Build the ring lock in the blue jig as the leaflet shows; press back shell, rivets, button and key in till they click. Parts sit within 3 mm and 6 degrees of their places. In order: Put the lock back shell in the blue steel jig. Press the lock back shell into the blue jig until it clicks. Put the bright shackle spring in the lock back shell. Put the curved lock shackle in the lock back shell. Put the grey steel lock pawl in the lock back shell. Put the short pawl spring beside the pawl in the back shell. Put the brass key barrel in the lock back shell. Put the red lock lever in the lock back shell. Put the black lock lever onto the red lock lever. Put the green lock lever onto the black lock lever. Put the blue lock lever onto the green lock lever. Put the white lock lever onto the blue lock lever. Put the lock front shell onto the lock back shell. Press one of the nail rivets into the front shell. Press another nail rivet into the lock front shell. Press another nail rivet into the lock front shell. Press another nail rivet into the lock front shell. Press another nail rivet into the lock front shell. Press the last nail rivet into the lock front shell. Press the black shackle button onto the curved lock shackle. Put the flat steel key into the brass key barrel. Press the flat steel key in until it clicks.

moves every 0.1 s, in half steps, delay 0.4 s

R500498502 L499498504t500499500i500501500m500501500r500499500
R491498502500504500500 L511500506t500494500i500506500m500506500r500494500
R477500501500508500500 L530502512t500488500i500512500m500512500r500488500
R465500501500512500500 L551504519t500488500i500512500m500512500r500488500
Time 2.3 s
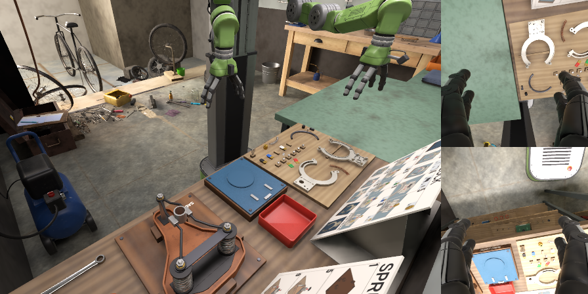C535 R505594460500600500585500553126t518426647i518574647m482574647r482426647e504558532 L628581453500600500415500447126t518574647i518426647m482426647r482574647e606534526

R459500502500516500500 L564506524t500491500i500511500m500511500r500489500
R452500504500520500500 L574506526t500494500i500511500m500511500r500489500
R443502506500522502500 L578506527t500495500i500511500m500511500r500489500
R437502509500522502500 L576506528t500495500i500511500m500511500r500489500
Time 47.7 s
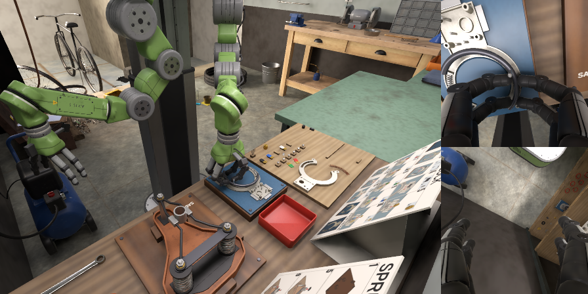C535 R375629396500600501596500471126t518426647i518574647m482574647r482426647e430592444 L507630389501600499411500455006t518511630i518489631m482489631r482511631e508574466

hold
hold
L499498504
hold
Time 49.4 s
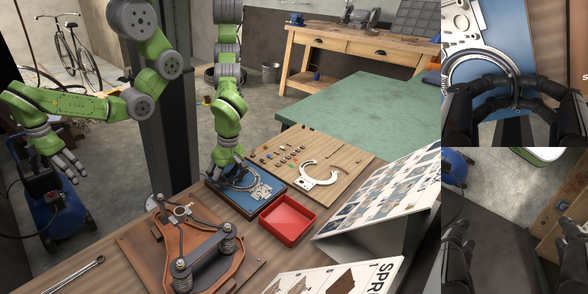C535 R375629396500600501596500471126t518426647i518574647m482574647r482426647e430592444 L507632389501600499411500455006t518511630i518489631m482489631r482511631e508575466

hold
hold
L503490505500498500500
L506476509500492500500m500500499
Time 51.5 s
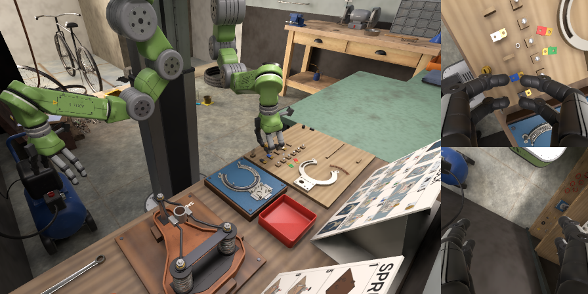C535 R375629396500600501596500471126t518426647i518574647m482574647r482426647e429592444 L547626429514599505538499407013t518514630i518485631m482486630r482514631e516585496

L559500557507428495500
L561500560509428498500
L563500562509428498500
L566498563509428498500
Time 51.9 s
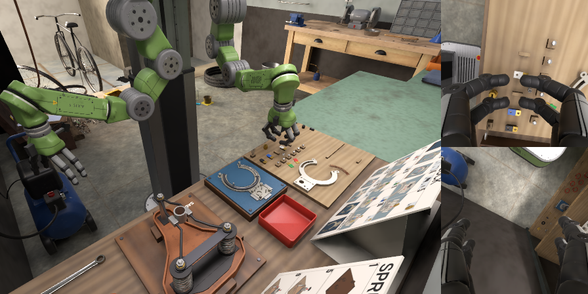C535 R375629396500600500596500471126t518426647i518574647m482574647r482426647e429592444 L560626441512598516581500442013t518514630i518485631m482486630r482514631e519583498

L568498565508428500500
L569500570508428502500
L571500572506432501500
L569500570506440501500
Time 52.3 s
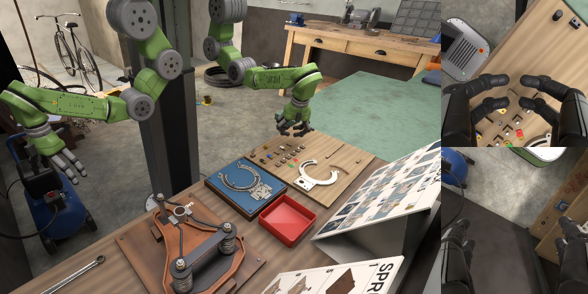C535 R375629396500600500596500471126t518426647i518574647m482574647r482426647e429592444 L573626454502597526600500493013t518514630i518485631m482486630r482514631e525580497

L561506562506450501500
L543514546504464501500
L527522528502476498500
L513520515500488498500
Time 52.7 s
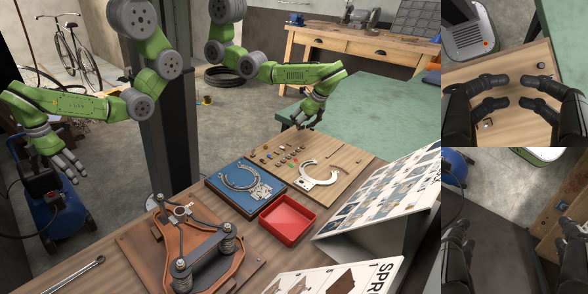C535 R375629396500600500596500471126t518426647i518574647m482574647r482426647e429592444 L588626469485595528589500546013t518514630i518485631m482486630r482514631e536573497

hold
hold
hold
L500500502500500500500
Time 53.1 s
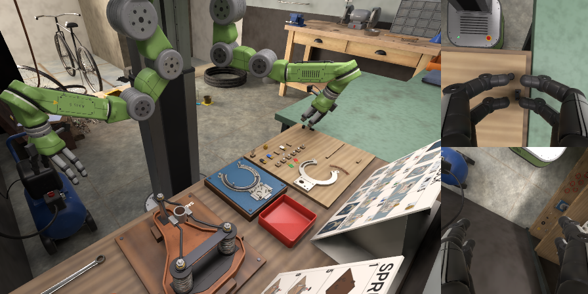C535 R375629396500600500596500471126t518426647i518574647m482574647r482426647e429592444 L598629479475594525571500570013t518514630i518485631m482486630r482514631e545573499

L500500502
L498502502t500499500i500503499m500502500r500497499
L498504502t500497499i500506497m500505498r500494497
L498508502t500499500i500502499m500501500r500498499
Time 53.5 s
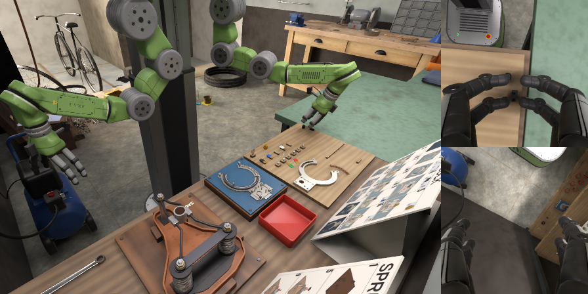C535 R375629396500600500596500471126t518426647i518574647m482574647r482426647e429592444 L599631480476594524570500572013t518514630i518485631m482486630r482514631e545575499

L500510500i500499500r500501500e500502500
L500510500i500498501e500500500
L500510502e498502502
L498510502e498504502
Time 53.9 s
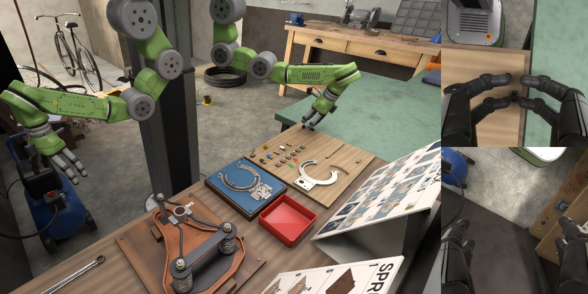C535 R375629396500600500596500471126t518426647i518574647m482574647r482426647e429592444 L599631480475594524570500572010t518513630i518488630m482487630r482512630e545575499

L498506502
hold
L500500502
hold
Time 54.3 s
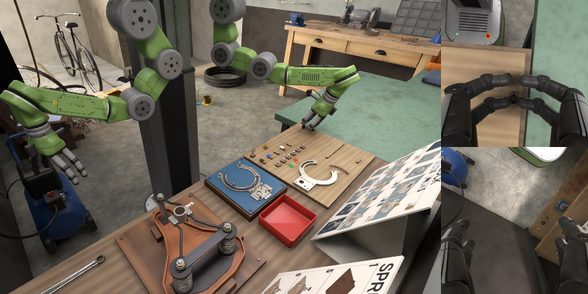C535 R375629396500600500596500471126t518426647i518574647m482574647r482426647e429592444 L599634480475594524570500572009t518513630i518487630m482487630r482513630e545576499

hold
Lt500497500i500502500m500502500r500498500
Lt500495500i500504500m500504500r500496500
Li500505500
Lt500496500i500505500m500505500r500495500
Lt500497500i500505500m500505500r500495500
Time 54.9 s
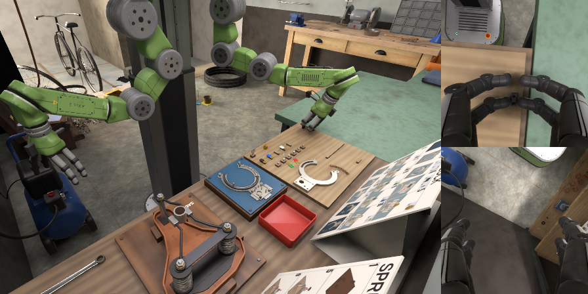C535 R375629396500600500596500471126t518426647i518574647m482574647r482426647e429592444 L599635480475594524570500572009t518513630i518488630m482487630r482513630e545576499

Lt500497500i500504500m500500501r500500501
L498498500t500501500i500501500m500502499r500499499
L495488495500498500500t500500499i500502498m500504497r500497497
L488474487500494500500r500496498
